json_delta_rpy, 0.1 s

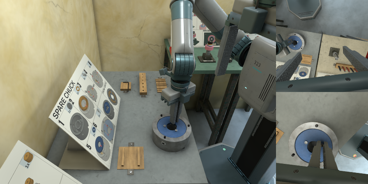R 520 -26 79, 0 0 -100, -97 -23 0, 8. L 527 222 414, 0 0 -100, 0 100 0, 128. Base. Camera 846 473 648, -25 -76 -59, -95 32 0

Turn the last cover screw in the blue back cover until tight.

{"right": {"grip": 0.00}}
